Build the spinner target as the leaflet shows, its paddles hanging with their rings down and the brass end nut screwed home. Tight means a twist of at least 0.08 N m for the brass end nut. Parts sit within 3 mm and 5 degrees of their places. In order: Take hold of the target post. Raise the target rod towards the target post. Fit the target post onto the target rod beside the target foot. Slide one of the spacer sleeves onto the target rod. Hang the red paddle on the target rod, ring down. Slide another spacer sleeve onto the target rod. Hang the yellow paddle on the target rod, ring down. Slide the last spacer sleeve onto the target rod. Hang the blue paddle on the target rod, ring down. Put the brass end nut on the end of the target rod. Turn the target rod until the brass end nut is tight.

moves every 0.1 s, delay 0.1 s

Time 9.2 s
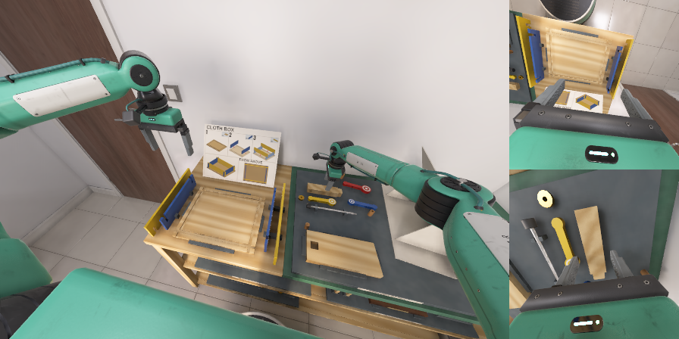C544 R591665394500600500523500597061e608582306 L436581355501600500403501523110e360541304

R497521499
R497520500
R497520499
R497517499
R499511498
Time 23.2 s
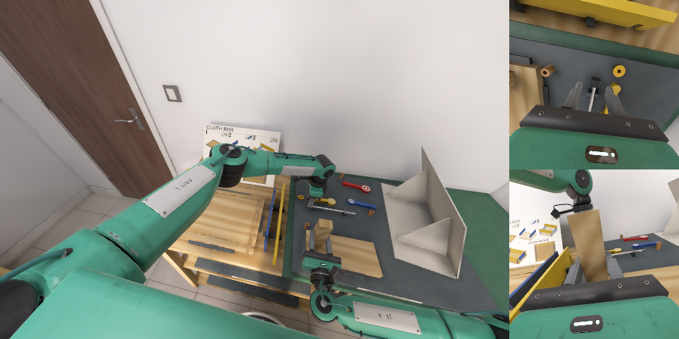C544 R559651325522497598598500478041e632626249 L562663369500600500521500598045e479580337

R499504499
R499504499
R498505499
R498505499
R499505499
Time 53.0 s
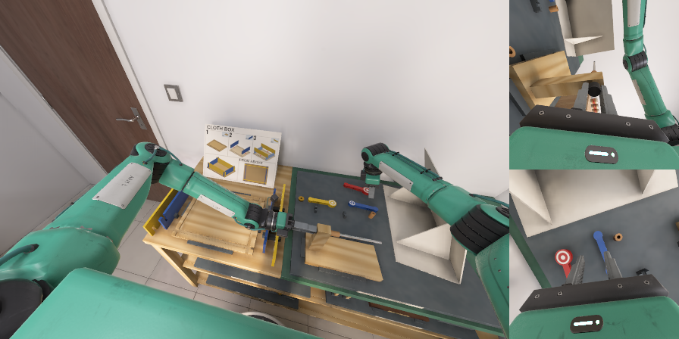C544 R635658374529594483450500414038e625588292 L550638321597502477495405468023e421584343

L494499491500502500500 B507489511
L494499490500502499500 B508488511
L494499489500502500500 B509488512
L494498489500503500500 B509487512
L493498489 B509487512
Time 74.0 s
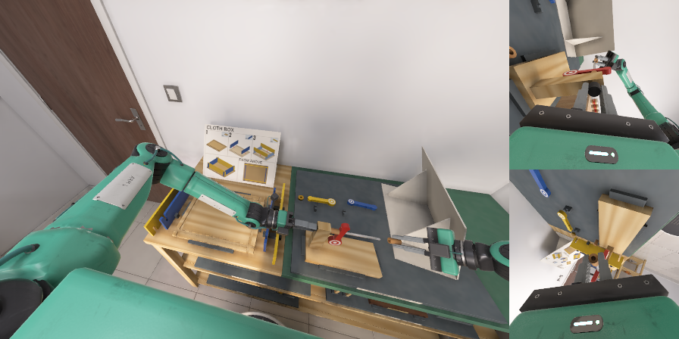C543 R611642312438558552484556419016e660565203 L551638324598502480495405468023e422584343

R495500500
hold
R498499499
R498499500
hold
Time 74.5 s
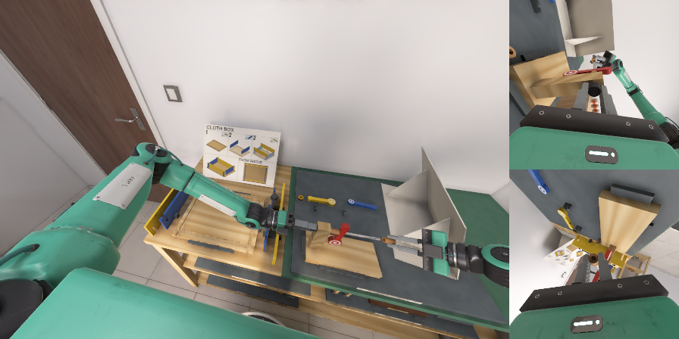C543 R610642313438558553483557419016e660566204 L552638324598502480495405468023e422584344

hold
hold
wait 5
R498498498
R496497498
R494497498
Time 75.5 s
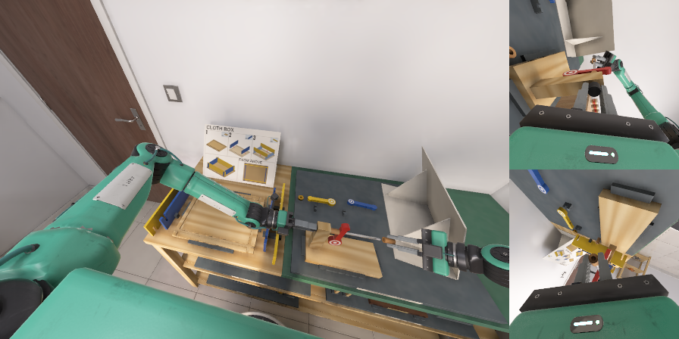C543 R610642313438558553483556419016e660565204 L552638324598502480495405468023e422584344

R493497498
R493498499
R494499500
R493499501
R493499501
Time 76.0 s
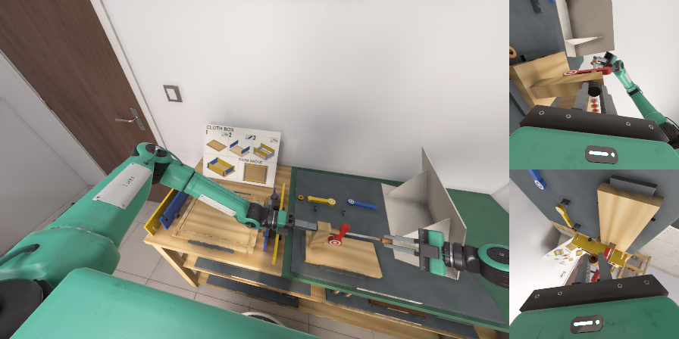C543 R607641313438558553483556419016e660566204 L552638324598502480495405468023e422584344

R494499500
hold
hold
hold
R480498503501500500500
R461497507
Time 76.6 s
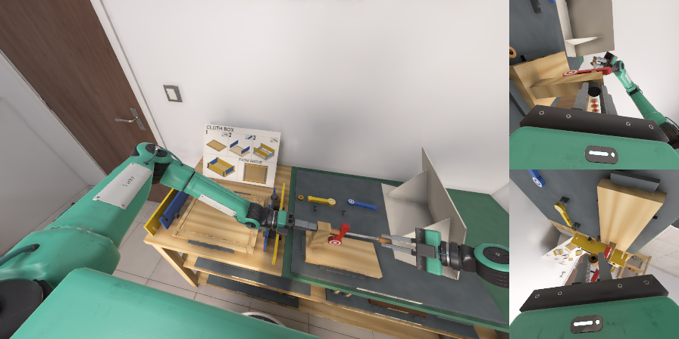C543 R605641313438558553483557419016e660567206 L552638324598502480495405468023e422584344

R452497509e503512521
R452497508500500501500e502511526
R460496507e501510524
R470497504
R483498502
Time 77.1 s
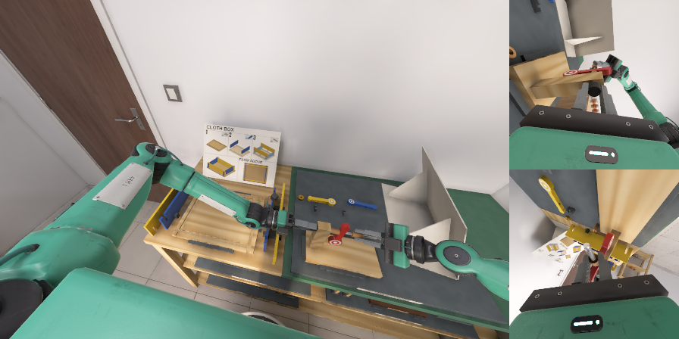C544 R582640318437557553483557419016e661572217 L552638324598502480495405468023e422584343

hold
hold
hold
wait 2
R498499500
hold
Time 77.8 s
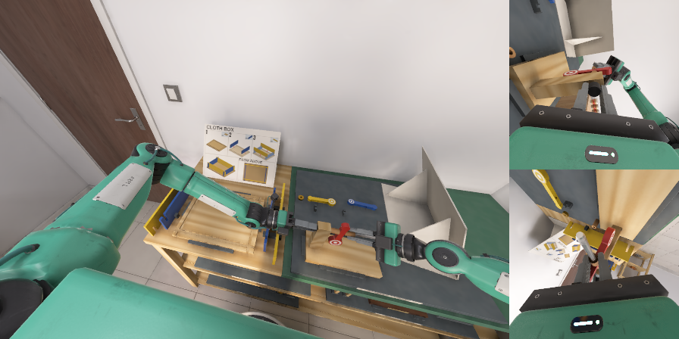C543 R579640318437557553483557419016e661573218 L552638324598502480495405468023e422585343

hold
hold
R499499499501500500522
R501497497
R509490491
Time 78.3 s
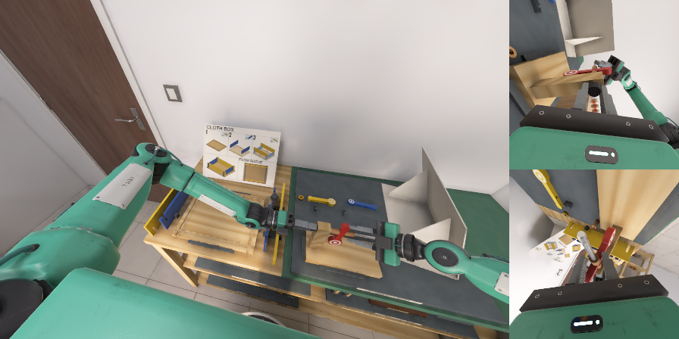C543 R579640318437556554483557420038e661573217 L552638324598502480495405468023e422584343

R516482487498500499500
R518476499493499497500
R517474518487499494500
R512484538482500491500
R507497551481501490500
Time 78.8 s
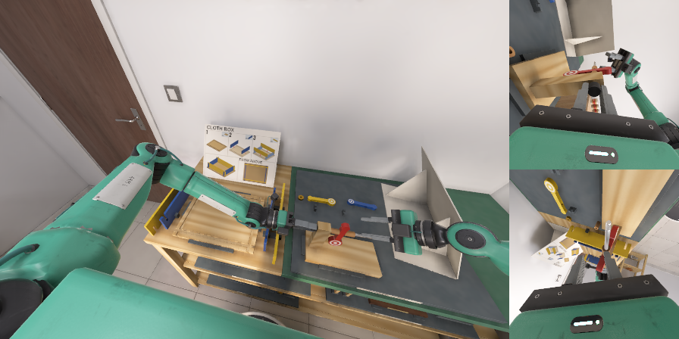C543 R589630324442570542488543411038e661570221 L552638325598502480495405468023e422584344

R502509555482502489500e491511578
R500518553484503488500
R498525550486504488500
R496530548487505488500
R495534547488505487500
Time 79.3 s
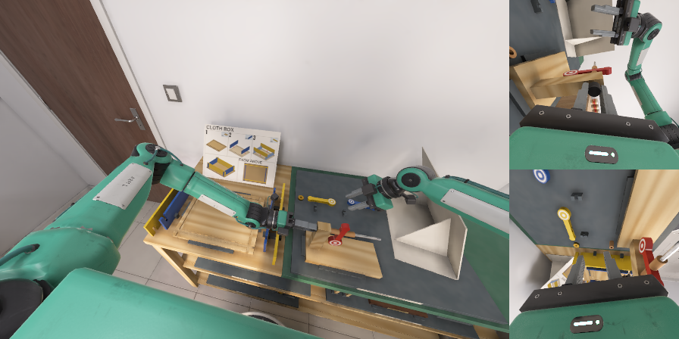C544 R590641352460589520488517402038e652576259 L552638324598502480495405468023e422585343

R494537545489505485500e463506565
R493539542490506483500e456505565
R492539539491506481500
R491537533492505481500
R491530525493505483500
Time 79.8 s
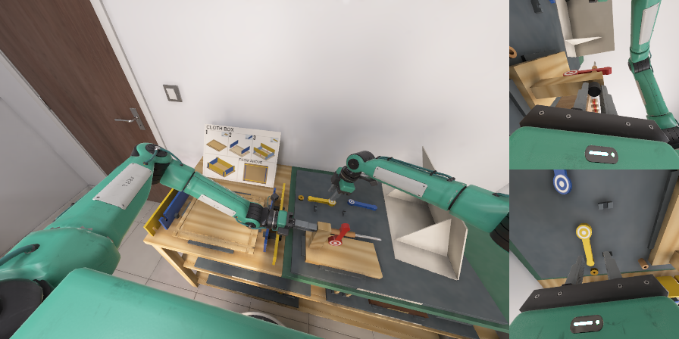C544 R587661375491600503481502402038e629580291 L552638324598502480495405468023e422584343

R494517513496503490500
R498506503
R501501498
hold
hold
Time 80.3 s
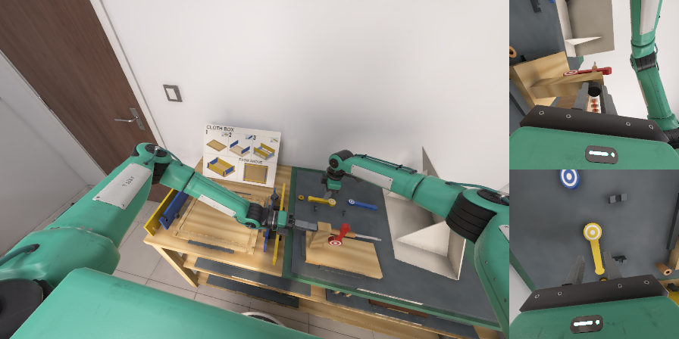C544 R585666378500600500478500402038e621582298 L552638324598502480495405468023e422584343

hold
R499512497
R499524495
R499528495
R499524498e490512504
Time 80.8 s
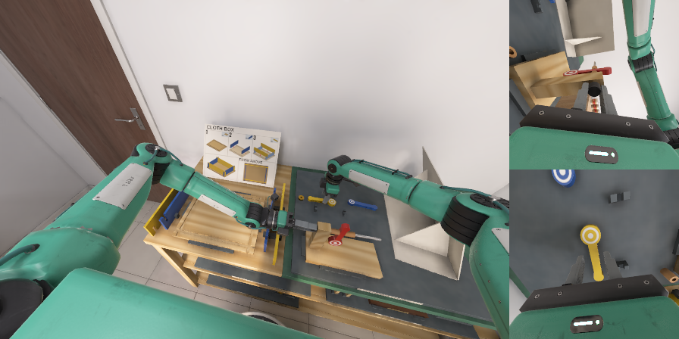C544 R585674377500600500478500402038e620587297 L552638324598502480495405468023e422584343

R499514499
R499503499
hold
hold
R499500499500500499463
hold
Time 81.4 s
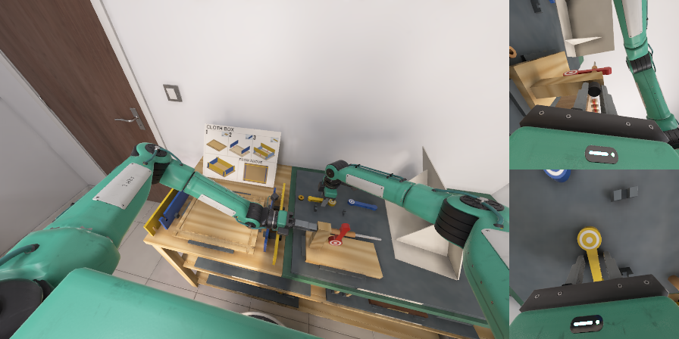C544 R585678377500600500478500402037e618587298 L552638324598502480495405468023e422584343

hold
R500500499
R500500499
hold
R501491498501501500500
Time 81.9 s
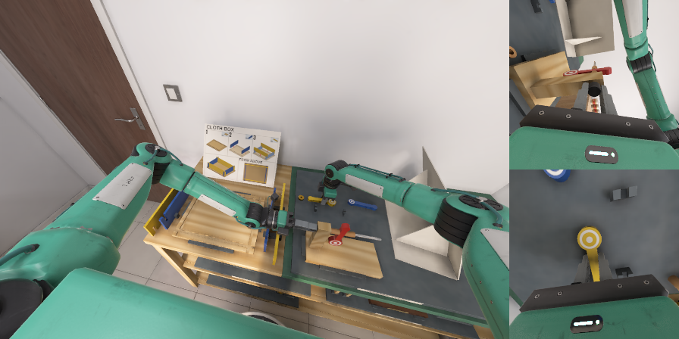C544 R585678377501600500478500402016e618587298 L552638324598502480495405468023e422584343

R503475497503502500500
R511463492508506500500
R523461484516511500500
R531464477521515501500
R533466473523517502500e547484447
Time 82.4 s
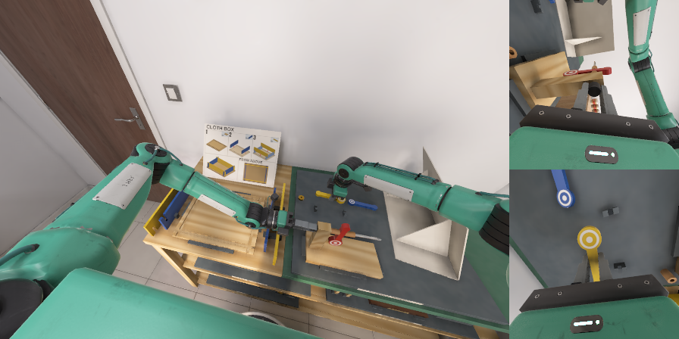C544 R594661371503598522463521409016e637578283 L552638324598502480495405468023e422584343

R530468473524517504500e541487444
R526469472523517505500e535494441
R524469470523517506500
R522470469523516507500
R519472467524515509500
